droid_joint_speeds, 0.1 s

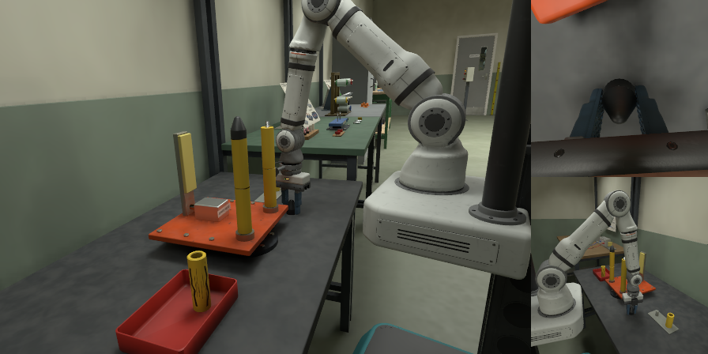R joints -3 39 130 2 11 -87, 447 24 14, 0 1 -100, 100 -3 0, 32. Torso joints 456. Camera -49 866 409, 55 -78 -28, -82 -56 -4

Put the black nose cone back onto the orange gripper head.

[0.00, -0.30, 0.06, -0.04, 0.25, -0.22, 1.00, 0.001]
